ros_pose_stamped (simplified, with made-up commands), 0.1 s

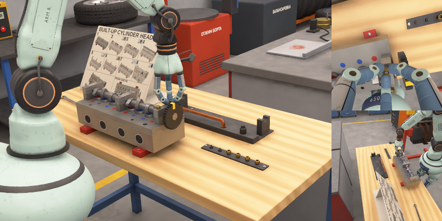R 302 -208 164, 0 0 -100, -83 -56 0, 10, tips 0 -14 147, 10 6 146, -12 5 146. Base. Camera -793 -885 655, 78 50 -38, 51 -86 -6
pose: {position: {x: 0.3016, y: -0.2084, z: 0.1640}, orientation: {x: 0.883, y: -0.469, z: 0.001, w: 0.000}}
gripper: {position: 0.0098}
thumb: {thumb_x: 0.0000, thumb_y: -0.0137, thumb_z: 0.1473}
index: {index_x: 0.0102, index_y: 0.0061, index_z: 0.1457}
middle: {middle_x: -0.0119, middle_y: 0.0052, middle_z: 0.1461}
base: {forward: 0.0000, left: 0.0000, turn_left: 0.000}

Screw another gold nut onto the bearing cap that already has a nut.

pose: {position: {x: 0.3018, y: -0.2094, z: 0.1640}, orientation: {x: 0.739, y: -0.673, z: 0.001, w: 0.000}}
gripper: {position: 0.0000}
thumb: {thumb_x: 0.0000, thumb_y: -0.0078, thumb_z: 0.1447}
index: {index_x: 0.0062, index_y: 0.0041, index_z: 0.1437}
middle: {middle_x: -0.0069, middle_y: 0.0022, middle_z: 0.1436}
